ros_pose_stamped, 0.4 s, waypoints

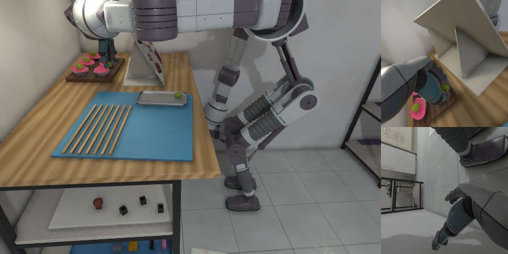R 6 -358 232, -80 -60 1, -47 62 -62, 119, tips 21 -14 152, 30 130 154, 6 130 155. L 753 110 913, -1 0 -100, 11 99 0, 16, tips 22 -41 152, 34 -77 154, 9 -77 154. Base. Camera 333 1229 1306, 2 -84 -54, -100 -5 3
right_pose: {position: {x: 0.0057, y: -0.3575, z: 0.2317}, orientation: {x: -0.010, y: -0.705, z: 0.434, w: 0.561}}
right_gripper: {position: 0.1190}
right_thumb: {thumb_x: 0.0213, thumb_y: -0.0136, thumb_z: 0.1519}
right_index: {index_x: 0.0299, index_y: 0.1296, index_z: 0.1536}
right_middle: {middle_x: 0.0058, middle_y: 0.1303, middle_z: 0.1545}
left_pose: {position: {x: 0.7526, y: 0.1104, z: 0.9131}, orientation: {x: -0.056, y: -0.998, z: 0.002, w: 0.004}}
left_gripper: {position: 0.0157}
left_thumb: {thumb_x: 0.0219, thumb_y: -0.0406, thumb_z: 0.1524}
left_index: {index_x: 0.0339, index_y: -0.0769, index_z: 0.1538}
left_middle: {middle_x: 0.0091, middle_y: -0.0765, middle_z: 0.1540}
base: {forward: 0.0000, left: 0.0000, turn_left: 0.000}

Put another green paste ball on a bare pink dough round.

right_pose: {position: {x: 0.0055, y: -0.3572, z: 0.2315}, orientation: {x: -0.010, y: -0.706, z: 0.433, w: 0.561}}
right_thumb: {thumb_x: 0.0212, thumb_y: -0.0135, thumb_z: 0.1519}
right_index: {index_x: 0.0300, index_y: 0.1295, index_z: 0.1536}
right_middle: {middle_x: 0.0057, middle_y: 0.1302, middle_z: 0.1545}
left_pose: {position: {x: 0.7910, y: 0.0173, z: 0.9118}, orientation: {x: -0.079, y: -0.997, z: 0.000, w: -0.001}}
left_gripper: {position: 0.0146}
left_thumb: {thumb_x: 0.0218, thumb_y: -0.0413, thumb_z: 0.1525}
left_index: {index_x: 0.0338, index_y: -0.0771, index_z: 0.1541}
left_middle: {middle_x: 0.0090, middle_y: -0.0773, middle_z: 0.1544}
base: {forward: 0.0002, left: -0.0003, turn_left: 0.000}
